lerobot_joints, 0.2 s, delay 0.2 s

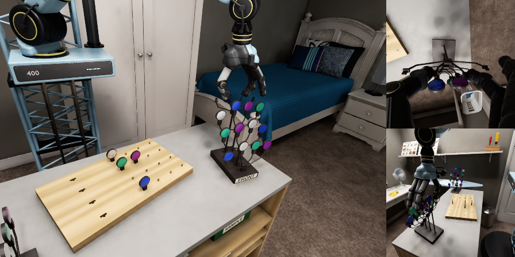R joints -47 38 -4 88 9 49 -45, 595 547 289, 1 12 -99, 12 99 12, 62, tips 0 -44 175, 30 95 176, 0 41 178, -30 95 176. Torso joints 653. Base. Camera 1136 -12 573, -70 50 -51, 53 84 9
{"j1.pos": -46.5, "j2.pos": 38.0, "j3.pos": -3.8, "j4.pos": 88.2, "j5.pos": 9.3, "j6.pos": 48.9, "j7.pos": -45.3, "grip.pos": 41, "thumb_x.pos": 0.0, "thumb_y.pos": -43.7, "thumb_z.pos": 175.5, "index_x.pos": 30.3, "index_y.pos": 95.0, "index_z.pos": 175.6, "middle_x.pos": 0.0, "middle_y.pos": 41.4, "middle_z.pos": 177.8, "ring_x.pos": -30.3, "ring_y.pos": 94.9, "ring_z.pos": 176.4, "t1.pos": 652.8, "forward.pos": 0.0, "left.pos": 0.0, "turn_left.pos": 0.0}

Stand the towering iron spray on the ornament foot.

{"j1.pos": -46.5, "j2.pos": 38.0, "j3.pos": -3.8, "j4.pos": 88.1, "j5.pos": 9.3, "j6.pos": 48.9, "j7.pos": -45.3, "grip.pos": 48, "thumb_x.pos": 0.0, "thumb_y.pos": -50.8, "thumb_z.pos": 175.6, "index_x.pos": 30.3, "index_y.pos": 101.5, "index_z.pos": 172.6, "middle_x.pos": 0.0, "middle_y.pos": 48.0, "middle_z.pos": 178.2, "ring_x.pos": -30.3, "ring_y.pos": 101.4, "ring_z.pos": 172.9, "t1.pos": 652.9, "forward.pos": -0.1, "left.pos": 0.0, "turn_left.pos": 0.0}
